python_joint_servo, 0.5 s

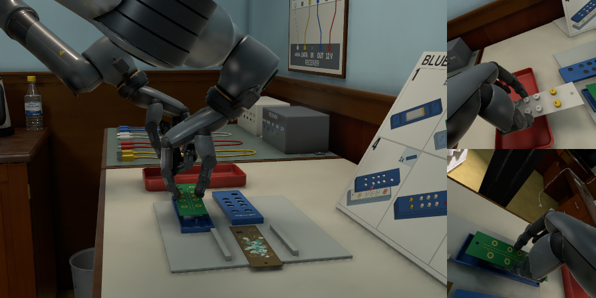R joints 53 26 -65 88 96 -90 -95, 424 16 49, 0 1 -100, -94 33 0, 10, tips 16 27 124, 25 63 126, 6 45 64, -13 42 57. L joints 6 81 -53 131 7 -40 96, 442 213 75, 3 -29 -96, -100 -9 0, 15, tips 17 -24 123, 25 -69 125, 6 -44 67, -13 -41 60. Torso joints 709. Camera 230 -805 275, 29 94 -19, 95 -30 0
right.servo_j([0.928, 0.453, -1.133, 1.536, 1.669, -1.578, -1.652])
right.gripper.move(0.010)
right.move_thumb(0.016, 0.027, 0.124)
right.move_index(0.025, 0.063, 0.126)
right.move_middle(0.006, 0.045, 0.064)
right.move_ring(-0.013, 0.042, 0.057)
left.servo_j([0.106, 1.418, -0.920, 2.291, 0.116, -0.694, 1.677])
left.gripper.move(0.015)
left.move_thumb(0.017, -0.024, 0.123)
left.move_index(0.025, -0.069, 0.125)
left.move_middle(0.006, -0.044, 0.067)
left.move_ring(-0.013, -0.041, 0.060)
torso.move(0.709)

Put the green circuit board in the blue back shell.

right.servo_j([0.933, 0.438, -1.140, 1.504, 1.674, -1.591, -1.667])
right.gripper.move(0.000)
right.move_thumb(0.018, 0.044, 0.119)
right.move_index(0.023, 0.046, 0.119)
right.move_ring(-0.013, 0.041, 0.057)
left.gripper.move(0.000)
left.move_thumb(0.018, -0.029, 0.122)
left.move_index(0.025, -0.063, 0.124)
